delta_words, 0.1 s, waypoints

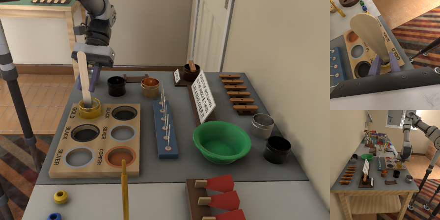R -204 431 716, -15 71 -69, -98 0 21, 23. Base. Camera 529, 3 57 82, 100 -5 0

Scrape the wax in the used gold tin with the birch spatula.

R left 1 down 2 tipaway 0 close 23 B500500500
